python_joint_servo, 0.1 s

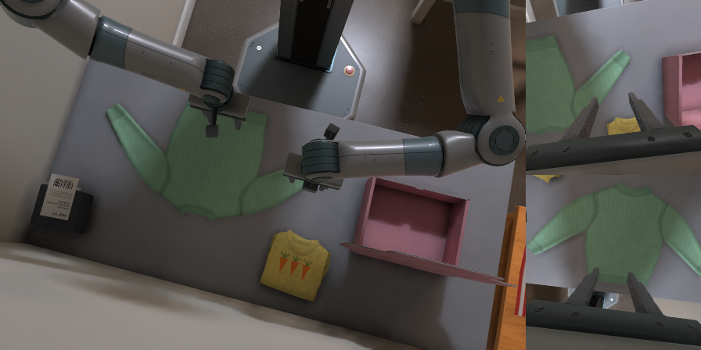R joints 98 29 -123 123 80 -62 94, 470 -131 168, 0 0 -100, 0 -100 0, 61. L joints 66 29 -80 104 -111 93 -108, 562 111 142, -1 0 -100, 0 100 0, 66. Torso joints 841. Base. Camera 774 52 1245, -18 -5 -98, -26 96 0
right.servo_j([1.716, 0.511, -2.154, 2.148, 1.388, -1.079, 1.644])
right.gripper.move(0.061)
left.servo_j([1.143, 0.514, -1.396, 1.814, -1.938, 1.616, -1.882])
left.gripper.move(0.066)
torso.move(0.841)
base.move(0.000, 0.000, 0.000)

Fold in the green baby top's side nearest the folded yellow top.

right.servo_j([1.624, 0.426, -2.159, 2.149, 1.271, -1.080, 1.783])
right.gripper.move(0.051)
left.servo_j([1.108, 0.467, -1.425, 1.750, -1.995, 1.572, -1.887])
left.gripper.move(0.058)
